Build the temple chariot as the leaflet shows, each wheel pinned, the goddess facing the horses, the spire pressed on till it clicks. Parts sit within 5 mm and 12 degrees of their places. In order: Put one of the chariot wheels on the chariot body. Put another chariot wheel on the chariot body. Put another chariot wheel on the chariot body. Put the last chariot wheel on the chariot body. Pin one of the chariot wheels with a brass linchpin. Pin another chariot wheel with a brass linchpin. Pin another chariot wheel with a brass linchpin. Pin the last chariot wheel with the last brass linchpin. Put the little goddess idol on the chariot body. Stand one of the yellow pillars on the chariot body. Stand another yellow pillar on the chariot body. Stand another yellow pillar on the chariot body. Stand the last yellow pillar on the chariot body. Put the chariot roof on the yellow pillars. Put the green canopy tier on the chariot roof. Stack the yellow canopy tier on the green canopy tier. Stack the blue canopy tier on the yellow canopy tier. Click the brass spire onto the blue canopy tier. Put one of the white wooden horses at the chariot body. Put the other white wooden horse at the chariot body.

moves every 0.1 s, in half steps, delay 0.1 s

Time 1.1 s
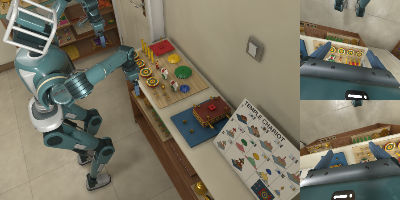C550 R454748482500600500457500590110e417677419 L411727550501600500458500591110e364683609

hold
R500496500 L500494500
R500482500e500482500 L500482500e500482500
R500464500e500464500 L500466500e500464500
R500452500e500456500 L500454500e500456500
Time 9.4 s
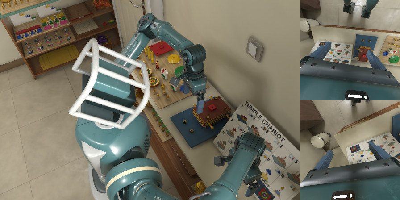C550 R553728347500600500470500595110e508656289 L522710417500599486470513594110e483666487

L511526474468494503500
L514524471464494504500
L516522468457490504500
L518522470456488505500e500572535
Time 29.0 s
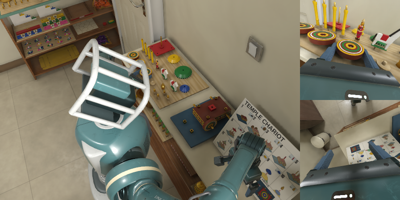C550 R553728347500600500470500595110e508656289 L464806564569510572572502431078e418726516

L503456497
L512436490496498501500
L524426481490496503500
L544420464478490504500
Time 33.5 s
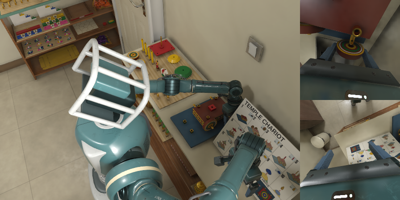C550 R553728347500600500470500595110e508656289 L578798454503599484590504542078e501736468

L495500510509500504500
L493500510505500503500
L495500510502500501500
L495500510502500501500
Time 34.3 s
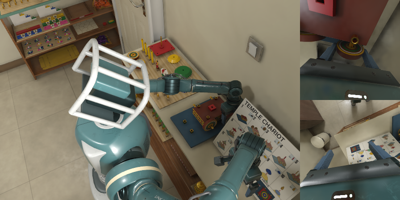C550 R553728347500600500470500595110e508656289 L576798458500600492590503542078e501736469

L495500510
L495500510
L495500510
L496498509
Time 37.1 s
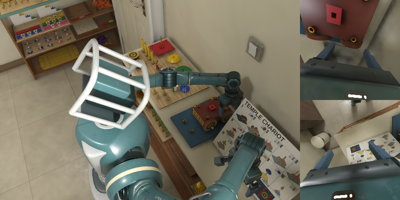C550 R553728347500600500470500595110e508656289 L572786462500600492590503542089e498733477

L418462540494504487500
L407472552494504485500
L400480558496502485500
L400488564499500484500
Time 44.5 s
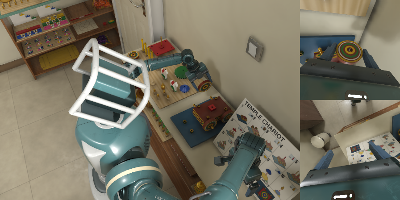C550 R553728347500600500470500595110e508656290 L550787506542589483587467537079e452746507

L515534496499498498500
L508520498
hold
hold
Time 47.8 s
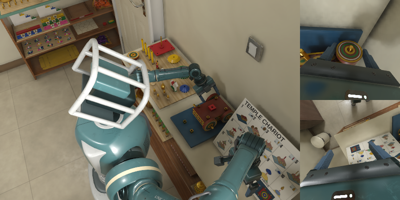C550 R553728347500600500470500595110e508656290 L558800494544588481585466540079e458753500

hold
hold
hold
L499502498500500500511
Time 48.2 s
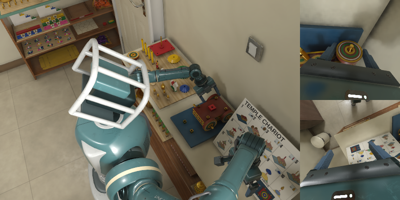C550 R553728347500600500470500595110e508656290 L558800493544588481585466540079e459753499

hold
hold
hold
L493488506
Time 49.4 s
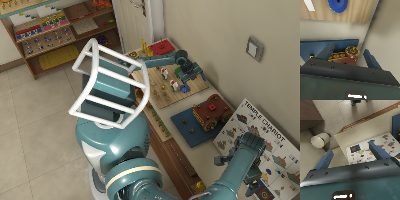C550 R553728347500600500470500595110e508656290 L534780508535594501589466531090e442741511

L388474572548502522500
L387478578550502523500
L388482582550502523500
L393486585548502522500
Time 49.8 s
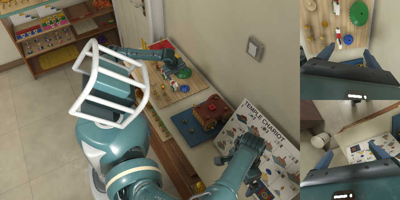C550 R553728347500600500470500595110e508656289 L510774525521591536594472518090e426725517

L396490588548502522500
L400494593548502522500
L403496597548502522500
L405500598548502522500
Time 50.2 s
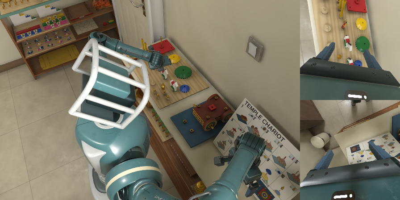C550 R553728347500600500470500595110e508656289 L487772545508575566598482508090e414704517

L410504599547500520500
L413508602545500518500
L417512603543500519500
L422518604533500513500
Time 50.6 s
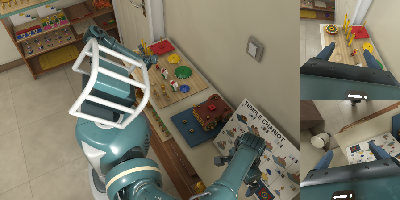C550 R553728347500600500470500595110e508656289 L467773566500549587600495503090e413694516

L427526602516500506500
L430534605507500502500
L436542604
L445550597
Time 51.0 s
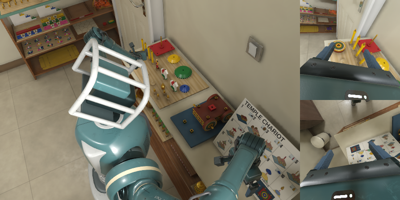C550 R553728347500600501470500595110e508656289 L451779589498537593600500502090e413696516

L453556591
L461558576
L475554551
L487542529
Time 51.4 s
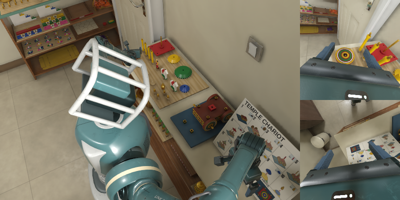C550 R553728347500600500470500595110e508656289 L442790607498537593600501502090e414710517

L496528514
L500514506
hold
hold
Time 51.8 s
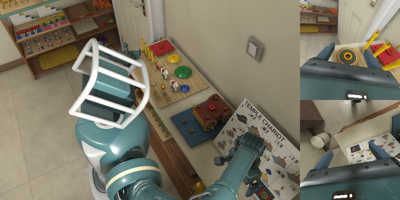C550 R553728347500600500470500595110e508656289 L440796610498538593600500502090e415718516

hold
L500518500501498502500
L499534498501498504500
L501538498
L500528500
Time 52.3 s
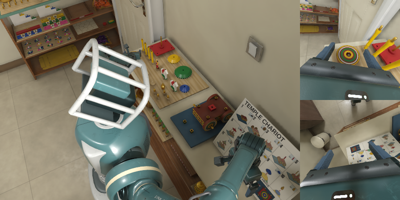C550 R553728347500600500470500595110e508656290 L441799610497537593600501502090e415723516

L499520498
L500514500
L500508500
hold
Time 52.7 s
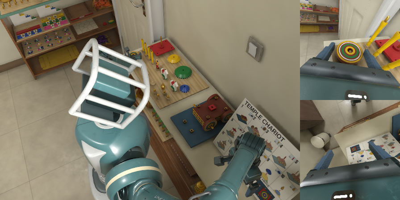C550 R553728347500600500470500595110e508656290 L441804610497537593600502502090e416728515

hold
L500500500500500500481
hold
hold
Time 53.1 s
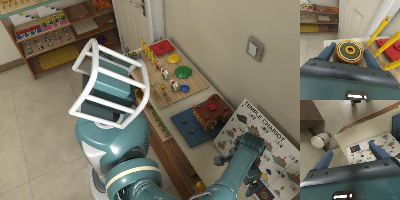C550 R553728347500600500470500595110e508656290 L441804610497537593600502502082e417728515

hold
hold
hold
L499480498
L503458495
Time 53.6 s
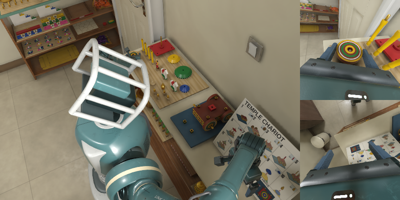C550 R553728347500600500470500595110e508656289 L441804609497537593600502502078e417728515

L509434481
L513418459
L519414436
L526418418
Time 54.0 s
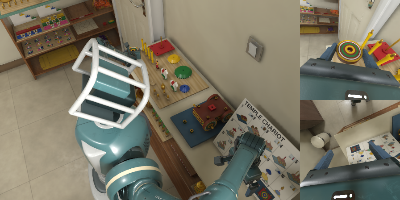C550 R553728347500600500470500595110e508656290 L443789603497537593600502503078e414712517

L533428405
L538434400e494426487
L545446395495500497500
L551454394488500495500
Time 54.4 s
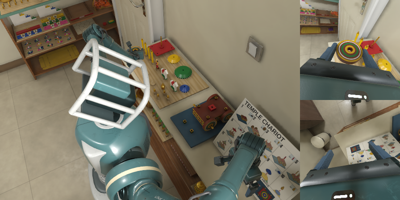C550 R553728347500600500470500595110e508656290 L450774583497538593600501503078e413692516

L556464392474500489500
L564472390461500482500
L570480388455498480500
L574486389451498481500
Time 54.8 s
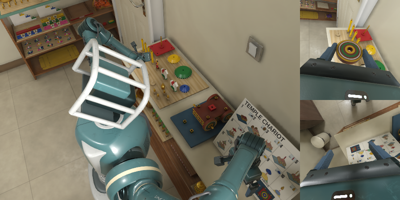C550 R553728347500600500470500595110e508656290 L462766560501557582600493504078e412680512

L580490389450498479500
L585496392452498478500
L590502395452498478500
L592508399452500478500
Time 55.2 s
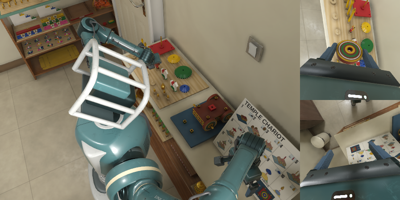C550 R553728347500600500470500595110e508656290 L479765536509581557597481512078e410680511

L595516404452500476500
L598522407452498476500
L599530411450496479500
L599540417452498478500e545650506
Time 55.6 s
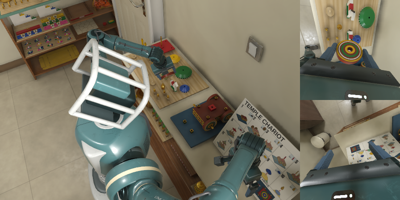C550 R553728347500600500470500595110e508656289 L500769515523594526593471522078e414700517

L597550424452498478500e548626492
L592560430452498478500e547604484
L578572440459496481500
L561576453466496483500
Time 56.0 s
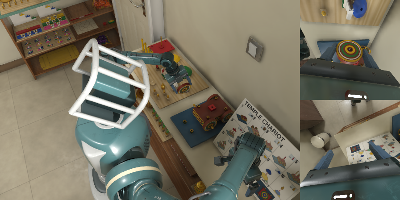C550 R553728347500600500470500595110e508656290 L521781499537593492588468535078e424729516

L539566468480498489500
L522554481493500496500
L512538490498500499500
L505522496
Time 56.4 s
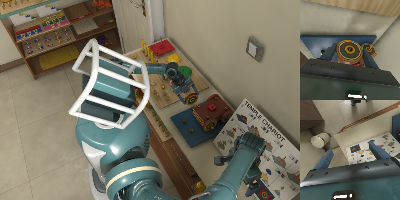C550 R553728347500600500470500595110e508656289 L528795492543588480586467540078e430742511

L501510498
hold
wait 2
L500502500
L501506498
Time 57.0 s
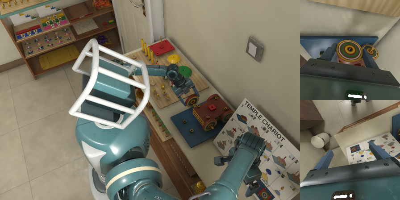C550 R553728347500600500470500595110e508656289 L529796491543588480586467540078e430744511

L501508496
L501510496
L501510496
L501508496
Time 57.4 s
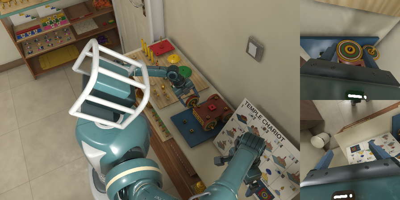C550 R553728347500600500470500595110e508656290 L529798491543588480586467540078e431744510

L502506493500498500500
L504504491
L505500488
L505498490
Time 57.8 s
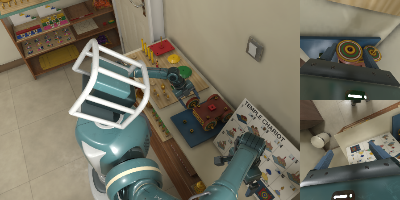C550 R553728347500600500470500595110e508656290 L530800489543588481585467541078e431746509

L505500490
L505500490
L505500488
L503500489
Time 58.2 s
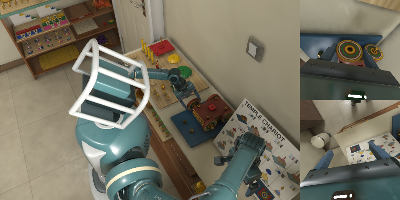C550 R553728347500600500470500595110e508656290 L531800487543588481585467541078e432747509

L504500491
L505500490
L505500490
L505500490
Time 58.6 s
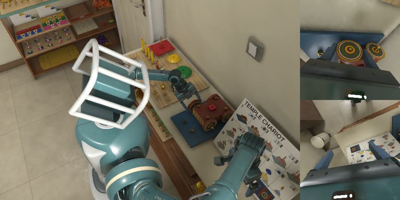C550 R553728347500600500470500595110e508656290 L532800485543588481585467541078e434748508

L505500490
L503500489
L503500489
L504500491
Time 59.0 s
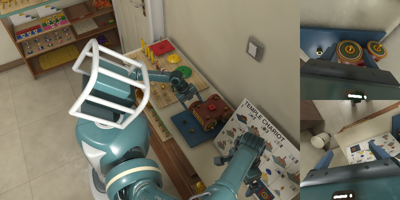C550 R553728347500600500470500595110e508656290 L533800483543588481585467541078e435749507

L502500493
hold
hold
hold
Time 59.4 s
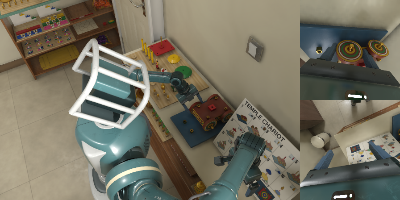C550 R553728347500600500470500595110e508656290 L533800481543588481585467541078e436750507

L500500500
L499498502500500500511
hold
hold
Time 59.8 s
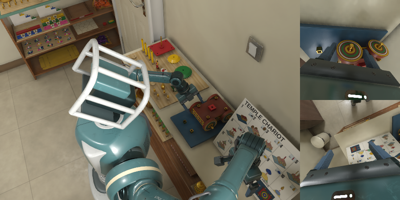C550 R553728347500600500470500595110e508656289 L533799481543588481585467541087e436750507

hold
L499498502
L490484507
L479466514
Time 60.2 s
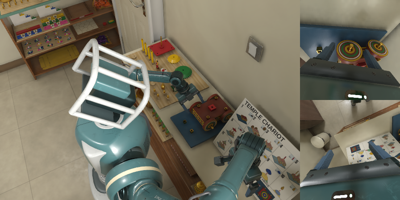C550 R553728347500600500470500595110e508656289 L533799482543588481585467541089e435749507

L469456523
L461452530500500500460
L445452541501500502460
L428454552501500504460
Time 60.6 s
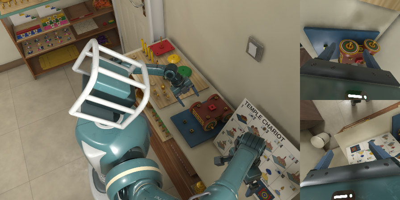C550 R553728347500600500470500595110e508656289 L525789488543588481585467541080e429741512

L414464562503494512460
L407478566506488521462
L402492570507480531500
L399502575509476539500
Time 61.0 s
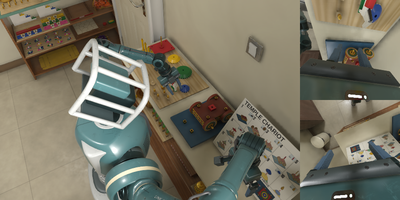C550 R553728347500600500470500595110e508656289 L506783502534593487585475546044e416714517

L397514576510474543500
L398526573510474541500
L411538565510478535500
L430546552507484525500
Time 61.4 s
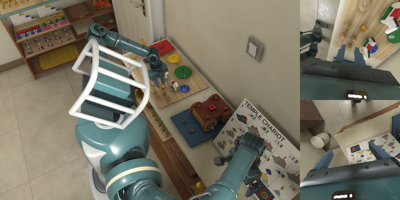C550 R553728347500600500470500595110e508656289 L484786517507600498579496561029e416692516

L454548534504492513500
L475542520
L488530510
L497518503
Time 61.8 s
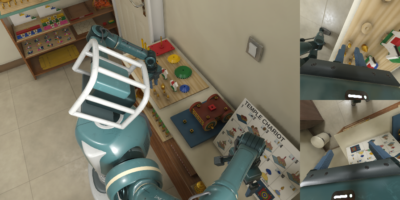C550 R553728347500600500470500595110e508656289 L475796524498600500576501565029e416694517

hold
L500502500
hold
hold
L500512500
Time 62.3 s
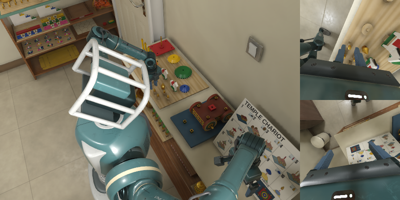C550 R553728347500600500470500595110e508656289 L474797524498600500576501565029e416696517

L500522500
L500524500
L502518499
L501514498
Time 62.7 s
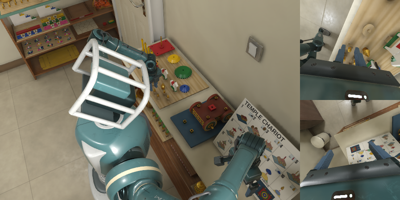C550 R553728347500600500470500595110e508656289 L474801524498600500576501565029e416700517

L500510500
hold
hold
L500500500500500500472
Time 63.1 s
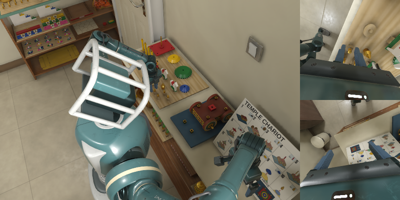C550 R553728347500600500470500595110e508656289 L474803524498600500576501565029e416703518

hold
hold
hold
hold
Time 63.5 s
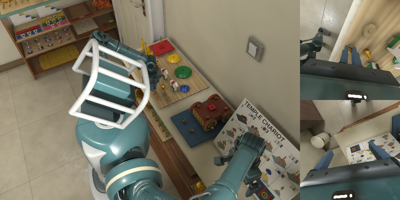C550 R553728347500600500470500595110e508656289 L474803524498600500576501565011e416703518

hold
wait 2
L500480500
L501460498
L503458497
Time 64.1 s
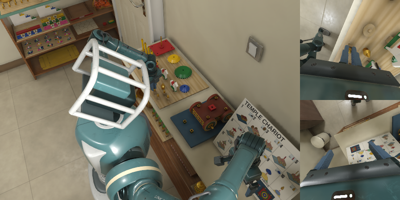C550 R553728347500600500470500595110e508656289 L474800524498600500576501565011e416701518

L508466491498498501500
L525472480496496499500
L548474465491496498500
L567470451487494499500
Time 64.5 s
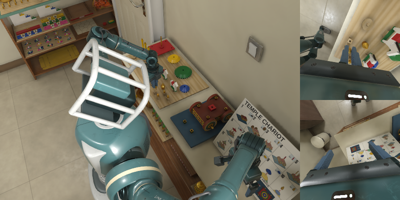C550 R553728347500600500470500595110e508656290 L479793521499600498575502567011e416696517

L578466444485496498500
L587466440485502498500
L595464433487510498500
L598466430496520499500
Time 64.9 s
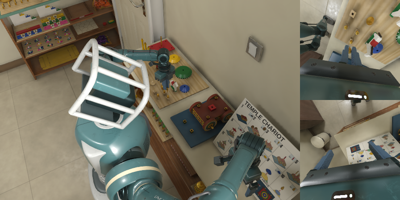C550 R553728347501600500470500595110e508656290 L497786508500599487575509566011e419726516

L598470430504528501500
L598476436515530500500e621524480
L597480439520530498500e616490485
L583492449518522497500e594492481
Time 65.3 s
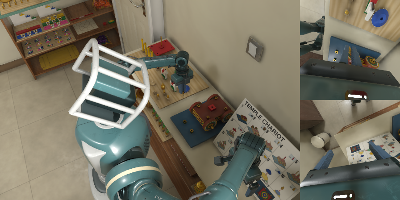C550 R553728347501600500470500595110e508656290 L519779493497600494587506550011e444741511

L564504461510510497500
L539518476
L519526488
L505524496
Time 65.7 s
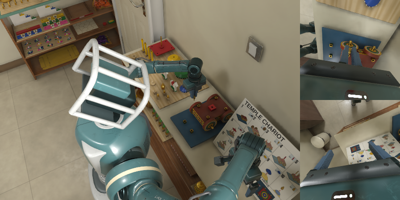C550 R553728347500600500470500595110e508656290 L531781486498600501590502543011e461741507

L500518500
L500510500
hold
hold
